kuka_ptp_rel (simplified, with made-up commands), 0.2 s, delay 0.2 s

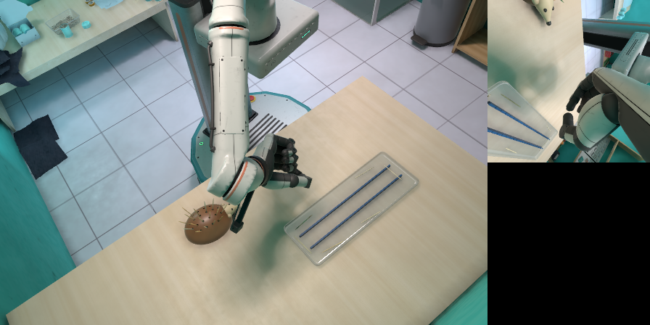R joints 50 50 72 -18 120 76, 513 -314 97, 53 65 -55, -84 32 -43, 0, tips 24 52 154, 26 81 157, 9 62 105, -14 58 93, -30 56 84. Torso joints 520. Base. Camera 821 -728 954, -44 34 -83, 73 68 -11

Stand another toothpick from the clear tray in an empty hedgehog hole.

PTP_REL {A1 -4.23, A2 -0.96, A3 0.19, A4 -3.17, A5 -2.84, A6 0.89}
GRIP(0.6)
